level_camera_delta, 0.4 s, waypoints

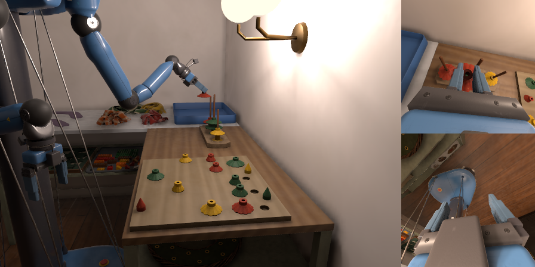R -439 385 722, 0 100 0, -31 0 -95, 94. L 21 207 1513, 76 64 9, 12 -1 -99, 24. Base. Camera 1276, 0 29 96, 100 -1 0

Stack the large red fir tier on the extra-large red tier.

R500500500 L541501588501478500476 B500500500
